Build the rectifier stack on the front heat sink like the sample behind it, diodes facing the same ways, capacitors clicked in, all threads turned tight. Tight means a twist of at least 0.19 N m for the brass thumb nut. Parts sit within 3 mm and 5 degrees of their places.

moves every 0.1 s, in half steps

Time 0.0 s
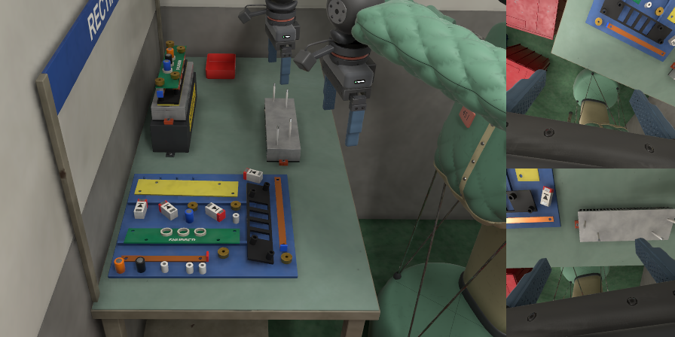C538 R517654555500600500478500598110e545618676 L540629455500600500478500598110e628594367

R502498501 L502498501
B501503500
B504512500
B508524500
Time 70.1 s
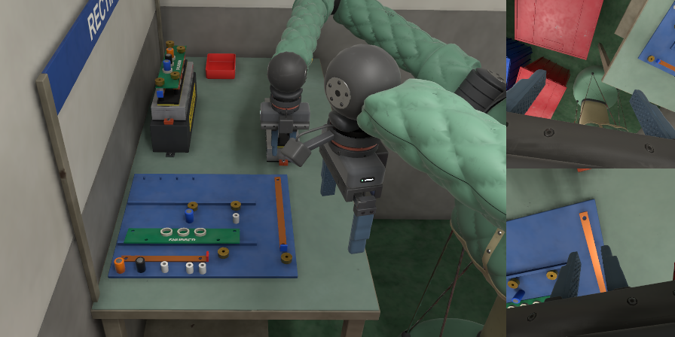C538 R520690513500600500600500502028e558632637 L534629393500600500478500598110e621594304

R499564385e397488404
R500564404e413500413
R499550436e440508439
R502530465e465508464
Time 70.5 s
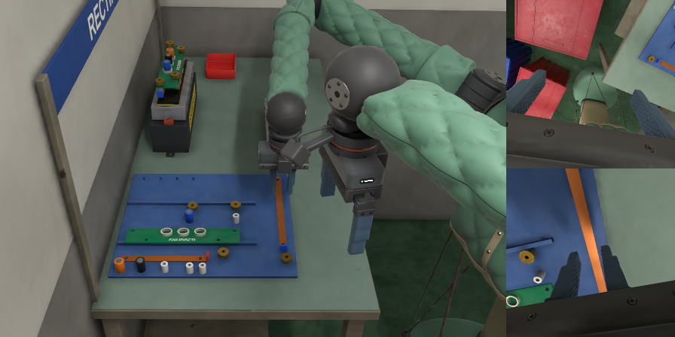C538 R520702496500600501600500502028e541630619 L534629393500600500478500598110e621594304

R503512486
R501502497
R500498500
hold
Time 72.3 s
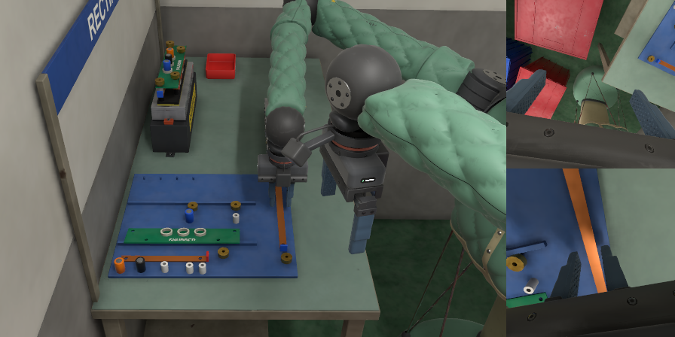C538 R519710495500600500600500502028e538634617 L534629393500600500478500598110e621594304

R503526501e492506490
R503514501e493506494
R502504499e493506494
hold
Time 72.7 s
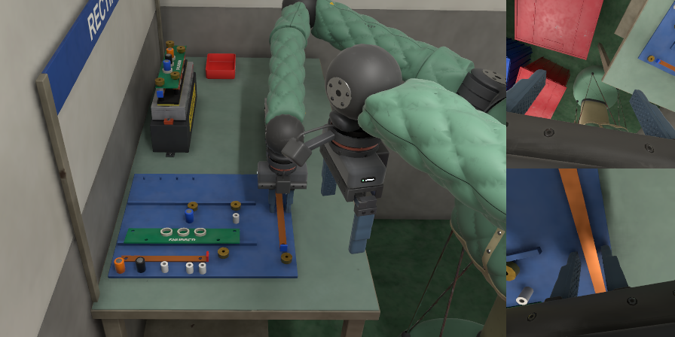C538 R519715495500600500600500502028e537635617 L534628393500600500478500598110e621594304

hold
R503498501501500502472
R503498501
hold
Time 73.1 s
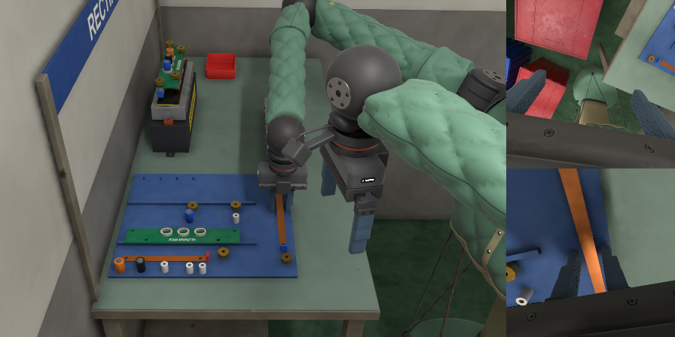C538 R519715495499600500600501502027e537635617 L534629393500600500478500598110e621594304

hold
hold
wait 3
R502488499
R503476501
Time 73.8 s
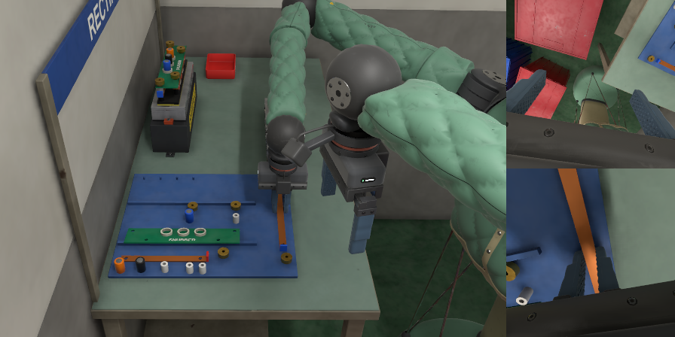C538 R519715495499600500600501502015e537635617 L534629393500600500478500598110e621594304

R502452506
R503430514
R502414538e536476533
R501408564e555482554
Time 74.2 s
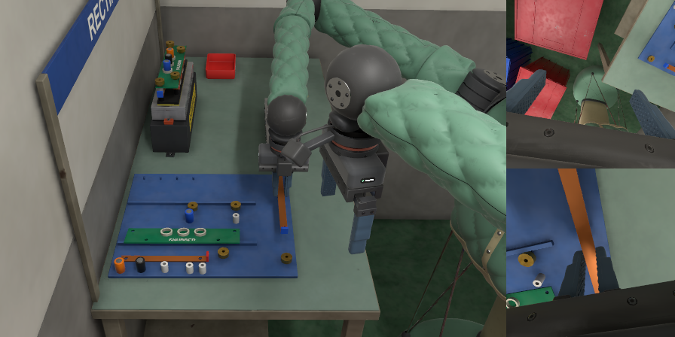C538 R519704497499600500600501503015e542631622 L534629393500600500478500598110e621594304

R501412592e575496574
R500420611e588512584
R499444622499500498500e594530584
R499466627e597540581
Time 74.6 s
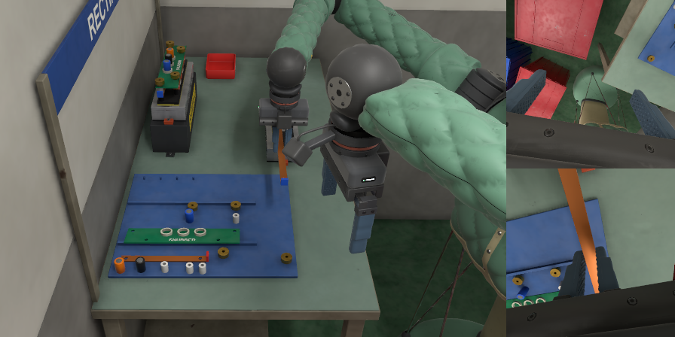C538 R519687517499600500600501503015e562633640 L534628393500600500478500598110e621594304

R499486627
R500494629
R500498629
R499498627
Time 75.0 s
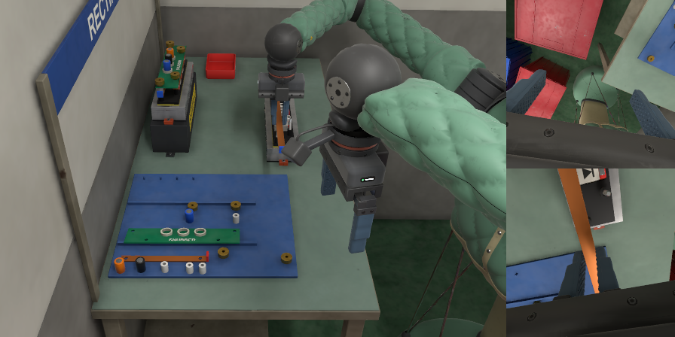C538 R519685548500600499600500503015e584645655 L534629394500600500478500598110e621594304

R498498625
R499500620
R499504605502502499500
R500510584
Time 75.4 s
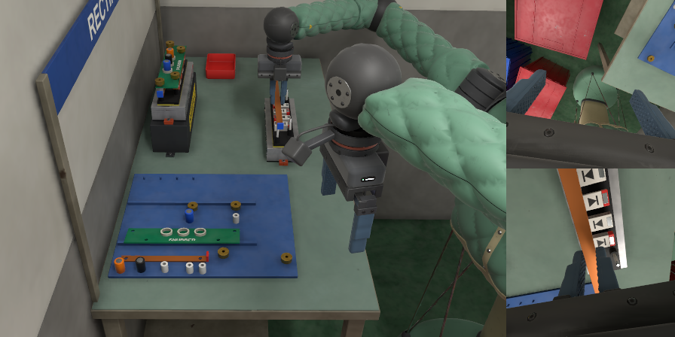C538 R518685573500600499600500502015e603656663 L534628394500600500478500598110e621594304

R500514551
R501514525
R501508508
hold
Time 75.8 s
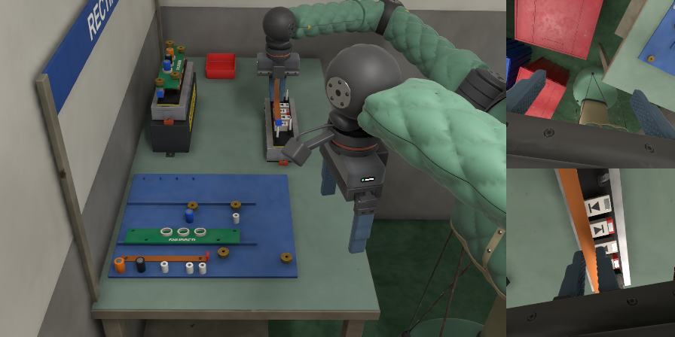C538 R518688580500600500600500502015e609659664 L534629393500600500478500598110e621594304

hold
hold
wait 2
R500494496
hold
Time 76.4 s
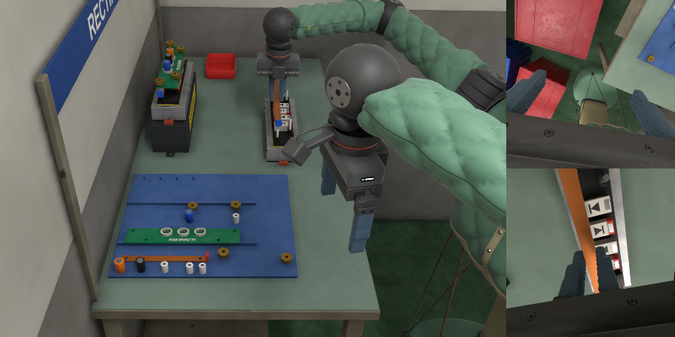C538 R518688580500600500600500502015e608659664 L534629394500600500478500598110e621594304

hold
R504496499
hold
hold
R502498499
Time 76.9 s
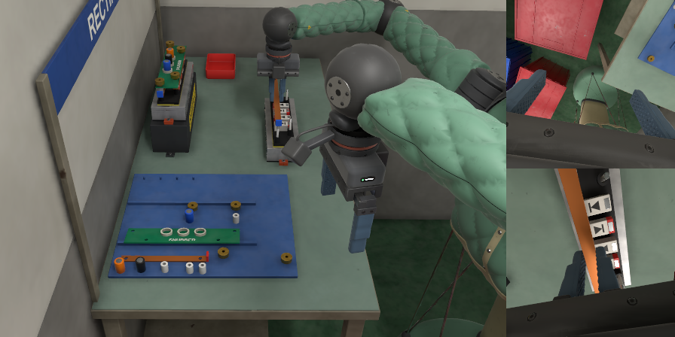C538 R518688580500600500600500502015e608659664 L534629394500600500478500598110e621594304

R502500499501500502500
R503504501
R504508499
R504510499
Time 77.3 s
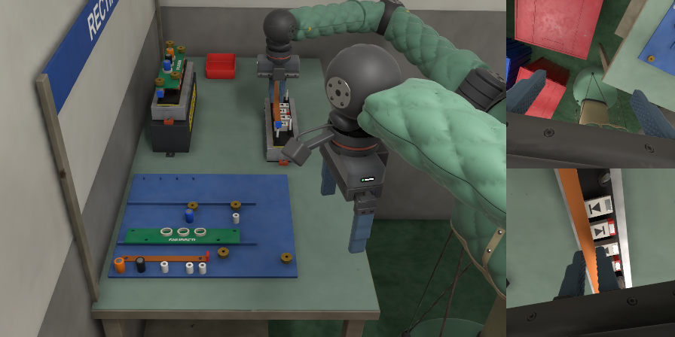C538 R518690580500600500600500502015e609660664 L534629393500600500478500598110e621594304

R504510499
R502508499
R502506499
hold
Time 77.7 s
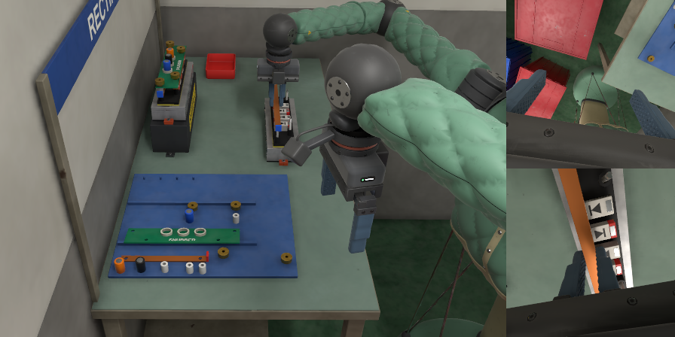C538 R518692580500600500600500502015e610660664 L534629393500600500478500598110e621594304

hold
hold
R503500497
R503506497
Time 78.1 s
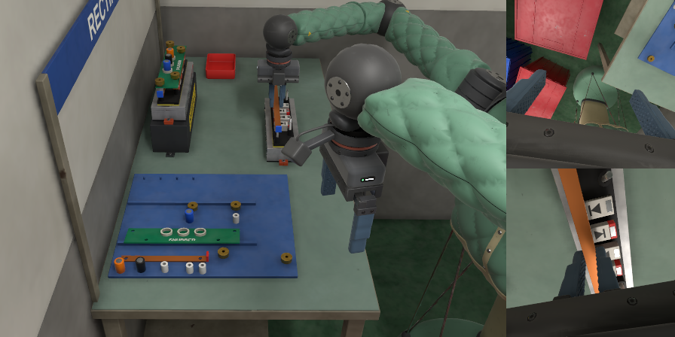C538 R518693580500600500600500502015e610660664 L534629393500600500478500598110e621594304

R502518499
R502526499
R502524499
R502514499
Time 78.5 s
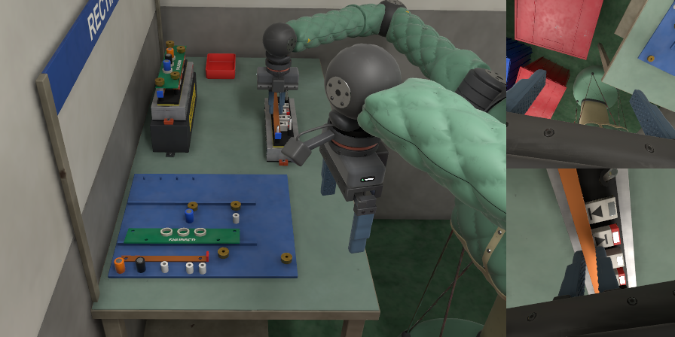C538 R518699580500600500600500502015e610660665 L534629394500600500478500598110e621594304

hold
hold
R503498497500500500510
R503498497500500500506
hold
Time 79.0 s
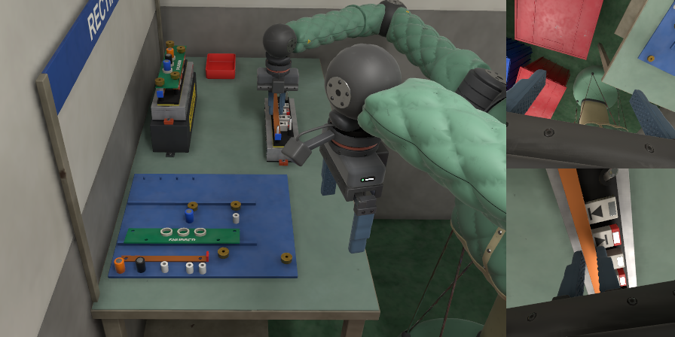C538 R518699580500600500600500502017e610660665 L534629393500600500478500598110e621594304

R502498499
R502496499
R502488499
R501476497
R500462494501502502500
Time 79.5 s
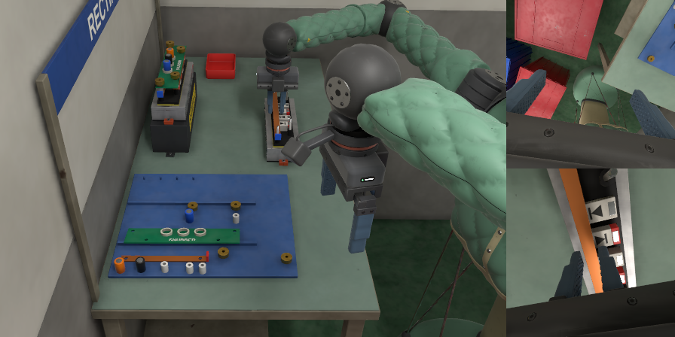C538 R518697580500600500600500502021e610660664 L534629394500600500478500598110e621594304

R496458484501506502500
R483470461500514500500
R469486437500524500500
R456496412500532500500e398448464
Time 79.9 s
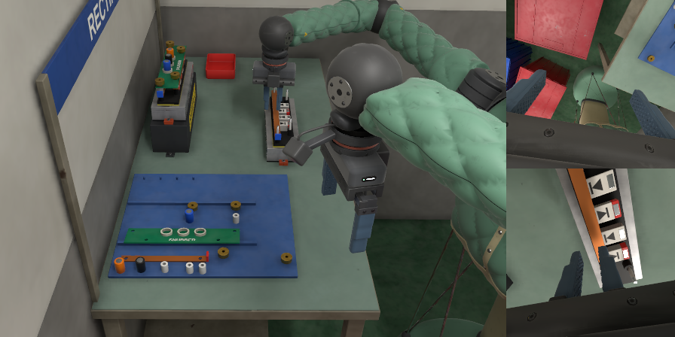C538 R515692574499600500600501494021e601656662 L534628393500600500478500598110e621594304

R448498396500536500500e384438454
R445494388500538500500e378434444
R444496382500540500507e374440433
R444496387498540501500e382442425
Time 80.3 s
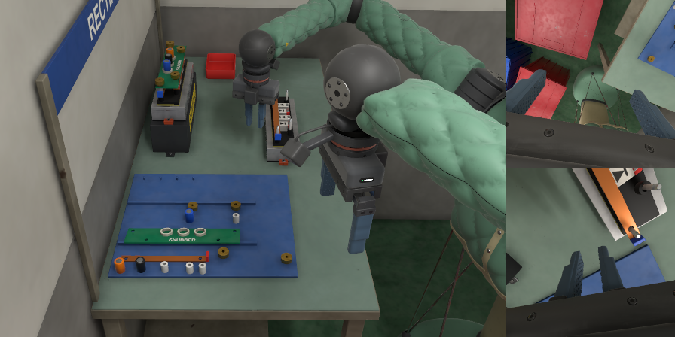C538 R502692549500600501593500464021e577643651 L534629393500600500478500598110e621594304

R444498387499538503500
R443494385499540503500
R444496387500538500500
R442496383498540501500e394462397
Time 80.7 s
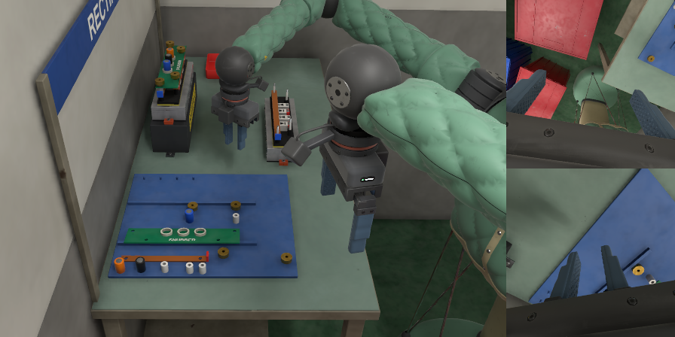C538 R489692525500600501579500439028e554633634 L534629394500600500478500598110e621594304

R443498385499540503500e404462395
R444496387499538503500e413468394
R444496387500538500500e414476387
R444496387498540501500e419484383
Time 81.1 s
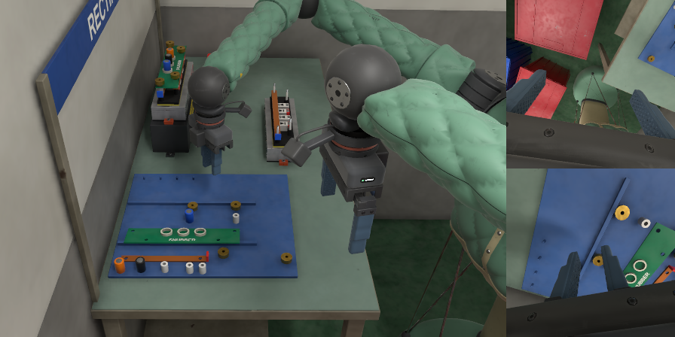C538 R478692504500600500561500421028e536625612 L534629393500600500478500598110e621594304

R443496385499540503500e428484384
R441496385499540503500
R441498385501540502500
R443512389500538500500
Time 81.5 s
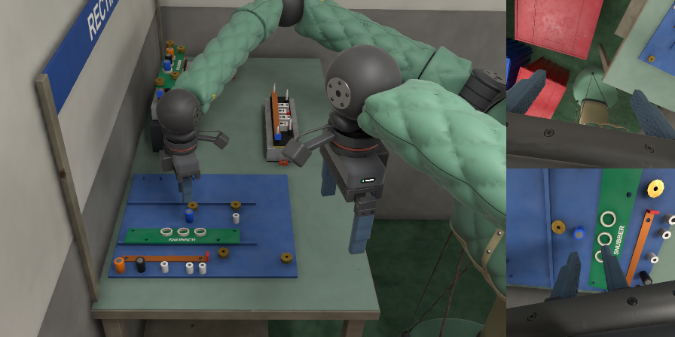C538 R466692479500600500535500406028e522622587 L534629393500600500478500598110e621594304

R447526394498536501500
R452544407499534503500e455524387
R461550427499530503500e466524406
R477538457499520503500e476526438
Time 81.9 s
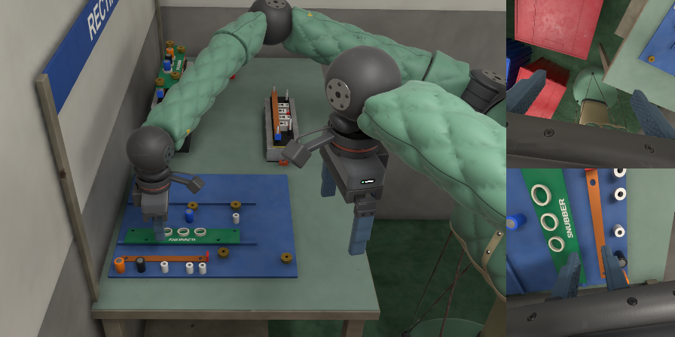C538 R454701456500600501507501400028e514624566 L534629393500600500478500598110e621594304

R489522483498510501500e485524465
R497506497
hold
hold
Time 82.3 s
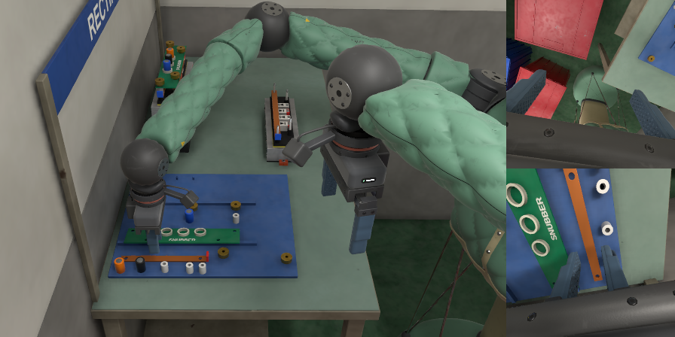C538 R452704453500600500503500400028e512626563 L534629393500600500478500598110e621593304

R501498502
hold
hold
R502498506
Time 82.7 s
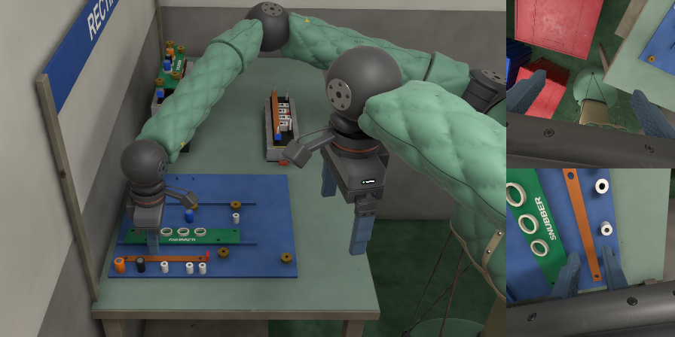C538 R452704452500600500503500400028e512626562 L534629393500600500478500598110e621594304

R501498508
hold
hold
hold
R501500504
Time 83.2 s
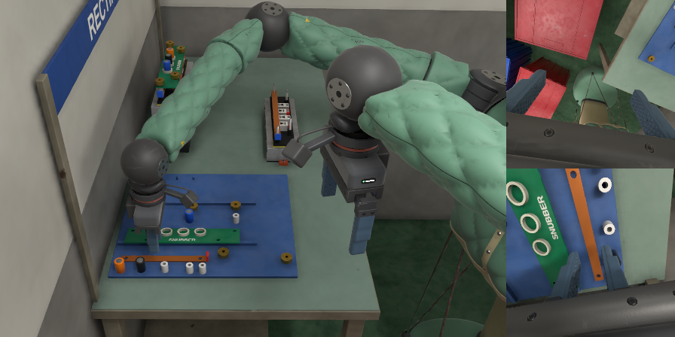C538 R452704453500600500503500400028e512626563 L534629393500600500478500598110e621594304

R501504504
R501512502501502502500
R501522502
R501530502500500500500
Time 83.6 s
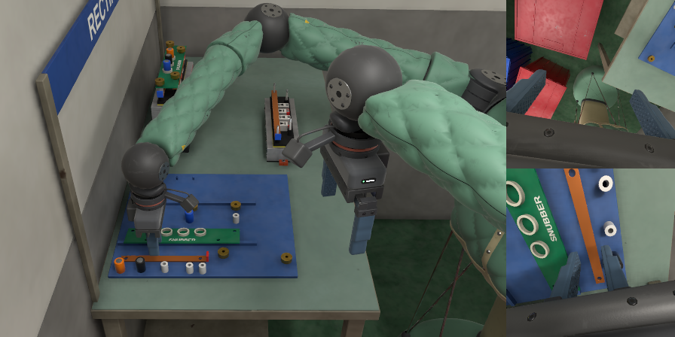C538 R452707453499600500502500400028e512627563 L534629393500600500478500598110e621593304

R501534502
R501530502
R501524504
R503514503
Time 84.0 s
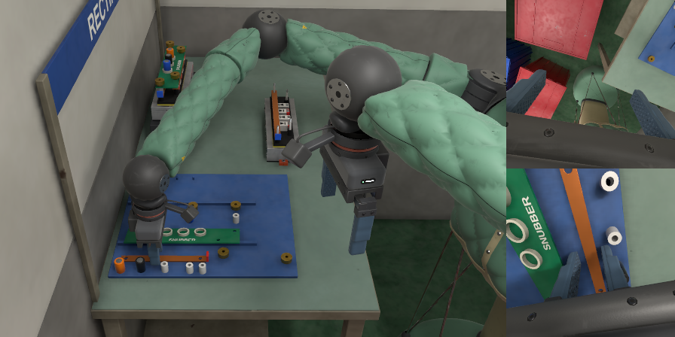C538 R451714453500600500502500400028e511631562 L534629393500600500478500598110e621593304

R503504501
hold
R501498502500500500472
hold
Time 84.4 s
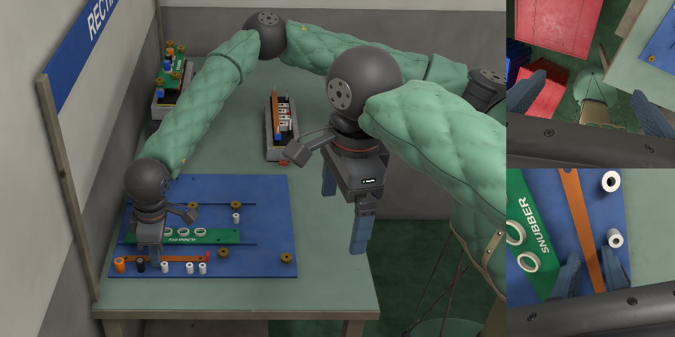C538 R452715453500600500502500400028e511632562 L534629393500600500478500598110e621593304

hold
hold
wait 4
R503488501
R503474503
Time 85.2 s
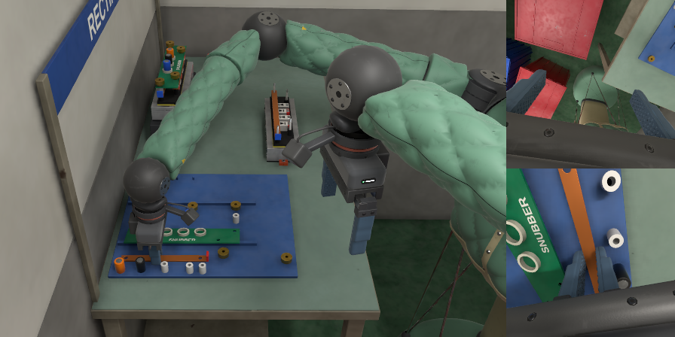C538 R452715453500600500502500400015e511631562 L534629393500600500478500598110e621593304

R505448507500498500500
R510426515500494500500
R523410538500486500500e517468532
R538406565500476500500e527464558
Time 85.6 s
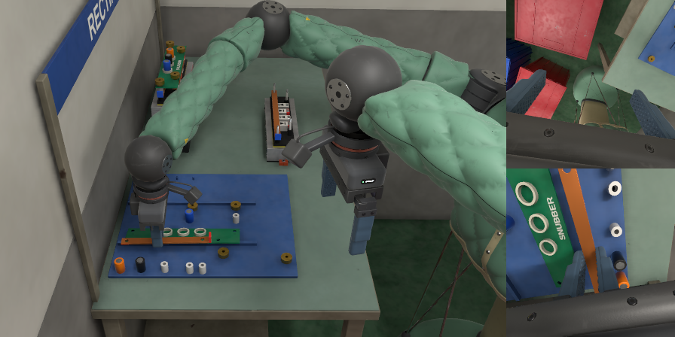C538 R454701457499600501508501400015e514625568 L534629393500600500478500598110e621594304

R552410587499468498500e536470583
R563420604499464498500
R568446611499462498500
R569472613501460497500
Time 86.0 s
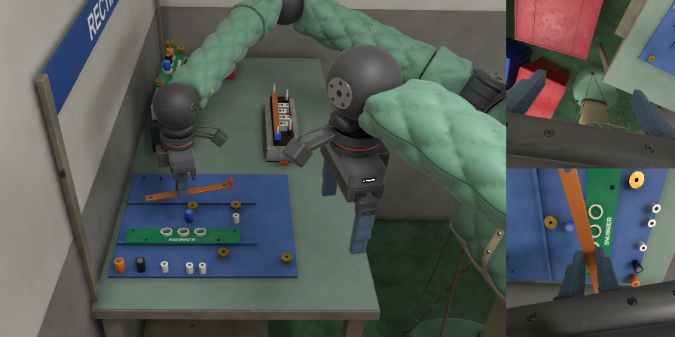C538 R466686477499600500533500406015e524619590 L534628393500600500478500598110e621594304

R568490611501460497500
R568496611502460499500e558520602
R571500612500460500500e564524600
R571498612499462498500e567532597
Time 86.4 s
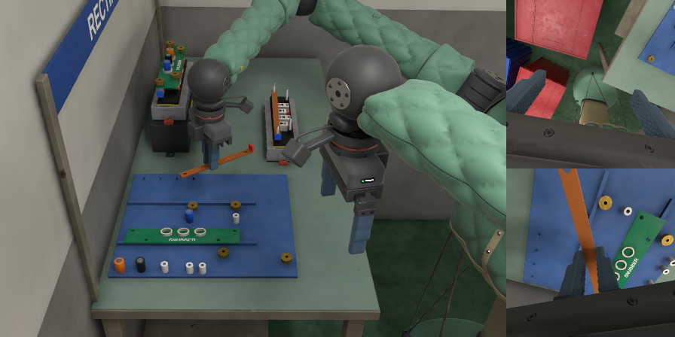C538 R480685500499600500559500419015e538623614 L534629393500600500478500598110e621594304

R571498614501460497500e573536596
R569498613502460499500e577538590
R571498614502460499500e585542589
R571498612499460498500e593544587
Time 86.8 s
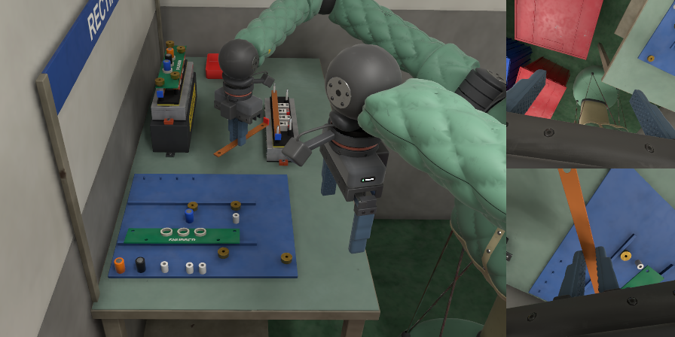C538 R493685522499600500577501437015e557631635 L534629393500600500478500598110e621594304

R570498610499460498500
R571498612502460499500
R570498610502460499500
R571498612502460499500
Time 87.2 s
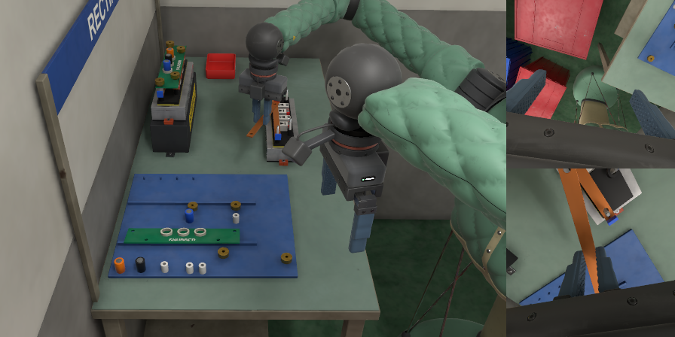C538 R507685545499600499592500461015e580643652 L534628394500600500478500598110e621594304

R571498612501460497500
R568498607501462497500
R559504593500466500500
R547510572500472500500
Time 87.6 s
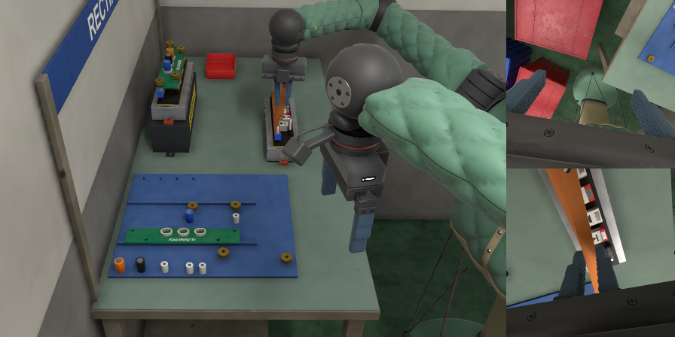C538 R523685570500600499600500492015e604657663 L534628394500600500478500598110e621594304

R531514548502480499500
R517514521502490499500
R507508506502496499500
R503502501
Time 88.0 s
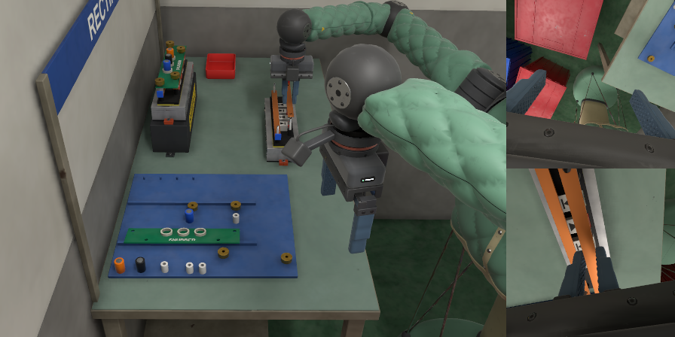C538 R527688577500600499600500502015e613662665 L534629393500600500478500598110e621594304

hold
hold
hold
hold
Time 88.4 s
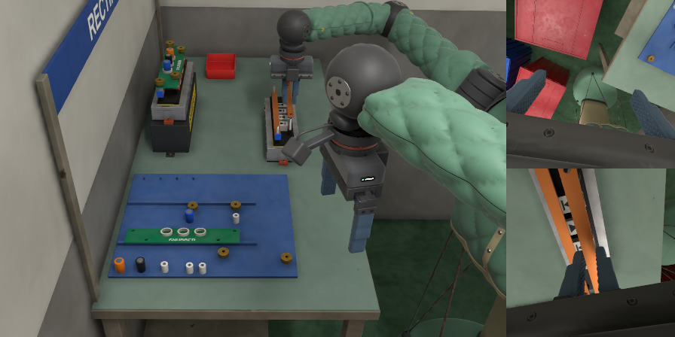C538 R527689577500600499600500502015e613662665 L534629394500600500478500598110e621594304

R503496497
R502494495
R502494495
hold
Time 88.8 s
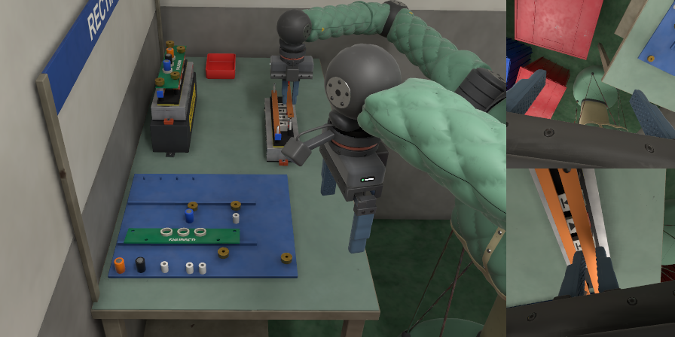C538 R527688577500600500600500502015e612661665 L534629393500600500478500598110e621594304

hold
R504498500
R504500500501500502500
R504504500
R502508499
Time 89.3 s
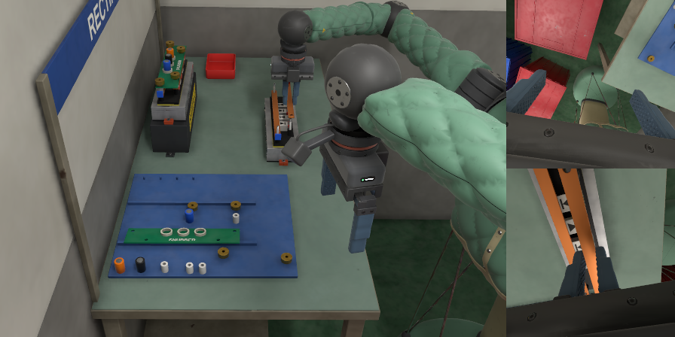C538 R527689577499600500600501502015e613662665 L534629394500600500478500598110e621594304

R502510499
R501510497
R501508497
R502506499
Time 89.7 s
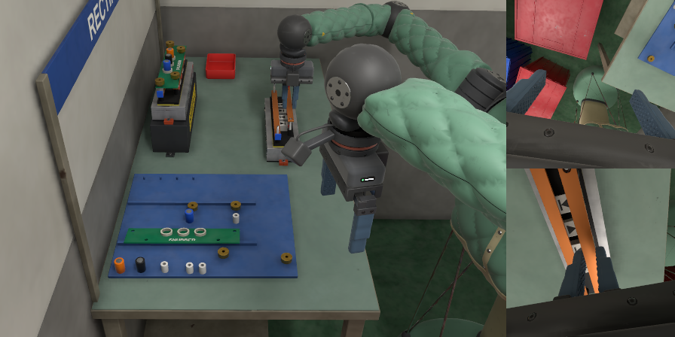C538 R527692577499600500600501502015e614662665 L534629393500600500478500598110e621594304

hold
hold
hold
R504500499
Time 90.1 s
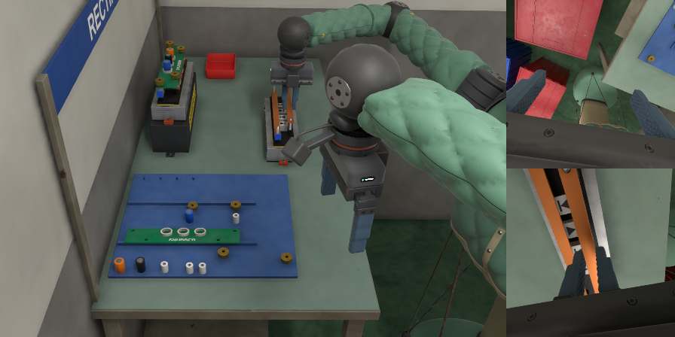C538 R527693577499600500600501502015e614662665 L534629394500600500478500598110e621594304

R504508499
R502520499
R501526497e497508499
R501522497
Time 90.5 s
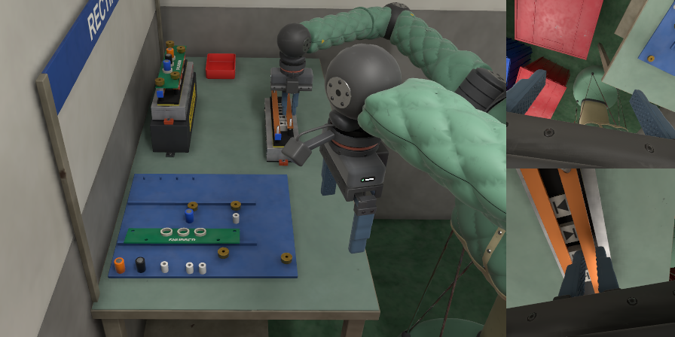C538 R527697577500600500600500502015e615663665 L534629393500600500478500598110e621594304

R502512499
hold
hold
hold
R502498499500498500510
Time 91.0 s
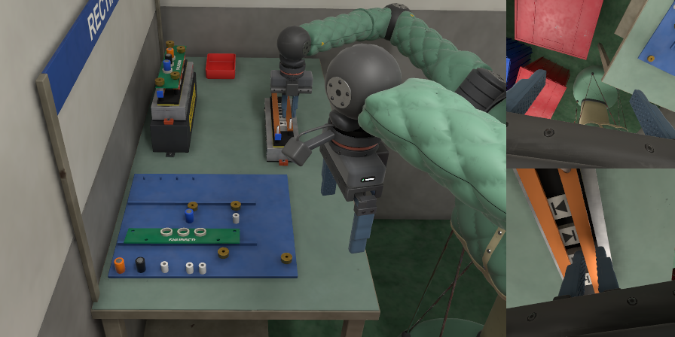C538 R527699577499600500600501502015e615664665 L534629393500600500478500598110e621594304

R502498499500498500506
hold
hold
R503496497
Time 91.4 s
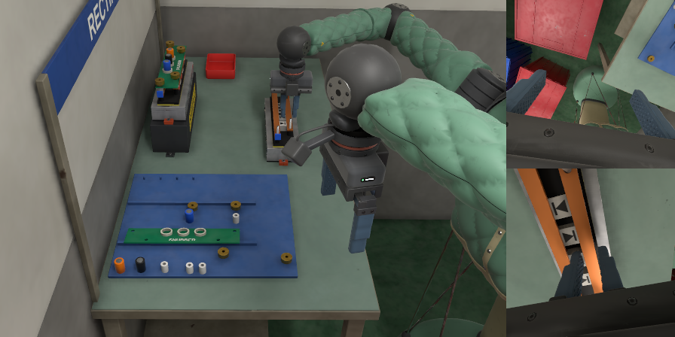C538 R527699577499600500600501502021e615664665 L534629393500600500478500598110e621594304

R504488499
R501474497
R499452492
R493438481
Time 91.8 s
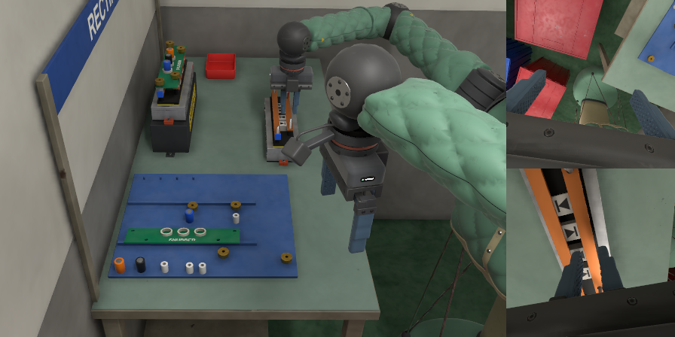C538 R527696577500600500600500502021e614663665 L534629394500600500478500598110e621594304

R480446458501496502500
R465466432500494500500
R454484406500492500500
R445492388500490500500e372426450
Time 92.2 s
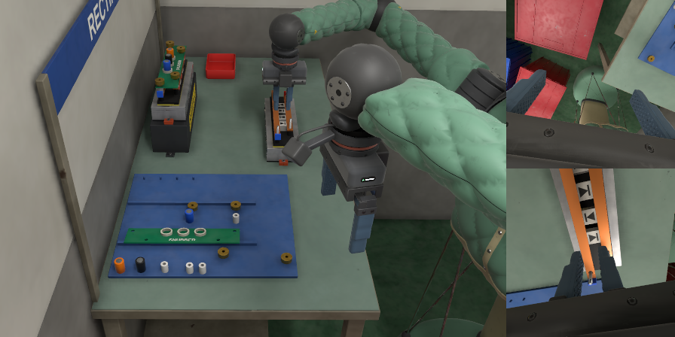C538 R520687563499600500600501506021e597653661 L534629393500600500478500598110e621594304

R441496383500490500500e371424442
R441496383500490500505e374428432
R442496381500490500500
R441496379499490503500
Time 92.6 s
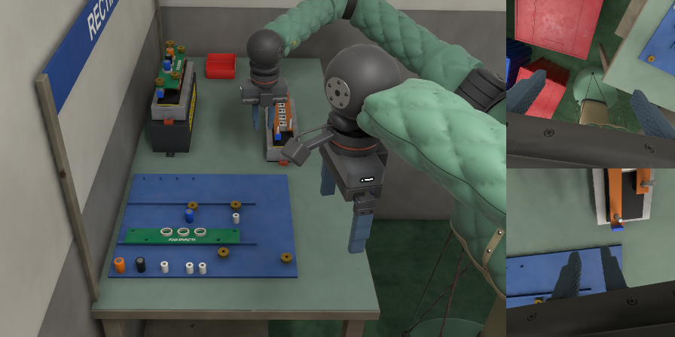C538 R508687542500600500599500513026e571638647 L534629393500600500478500598110e621594304

R439496380499490503500
R441496384498492501500e392454402
R440496382500492500500
R441496383501490502500
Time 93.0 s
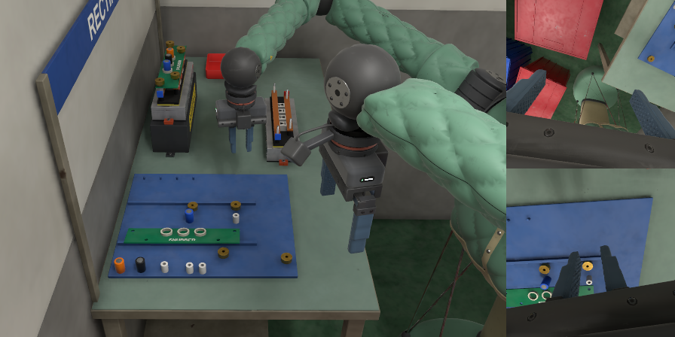C538 R493687514500600500598500520026e549629627 L534629393500600500478500598110e621594304

R440496382499490503500
R441496383498490501500e417478388
R441496384498490501500
R439496384501490502500
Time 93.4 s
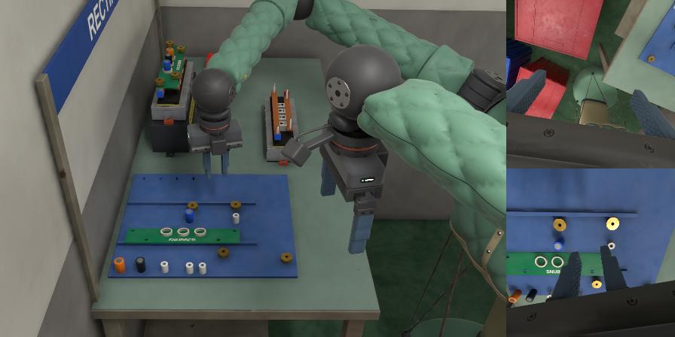C538 R480687489500600500596500527026e531623604 L534629393500600500478500598110e621594304

R439502384501490502500
R440510386498490501500e438504376
R439528386498492501500
R441548390499492503500
